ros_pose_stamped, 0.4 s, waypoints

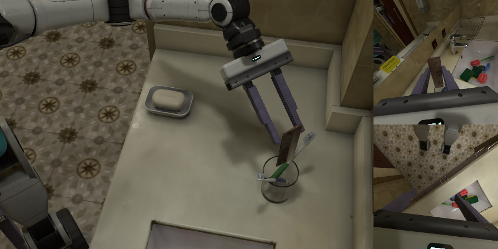R 437 52 289, 0 0 -100, 0 100 0, 128. L 490 630 260, 83 -6 -56, -16 -98 -14, 39. Camera 836 201 1017, -50 30 -81, 55 83 -3
right_pose: {position: {x: 0.4374, y: 0.0524, z: 0.2891}, orientation: {x: 0.000, y: 1.000, z: 0.000, w: 0.001}}
right_gripper: {position: 0.1280}
left_pose: {position: {x: 0.4897, y: 0.6301, z: 0.2597}, orientation: {x: -0.876, y: 0.107, z: -0.470, w: 0.024}}
left_gripper: {position: 0.0388}

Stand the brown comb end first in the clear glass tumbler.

right_pose: {position: {x: 0.4374, y: 0.0525, z: 0.2892}, orientation: {x: 0.000, y: 1.000, z: 0.000, w: 0.001}}
left_pose: {position: {x: 0.5017, y: 0.6473, z: 0.2531}, orientation: {x: -0.864, y: 0.001, z: -0.504, w: 0.002}}
left_gripper: {position: 0.0289}
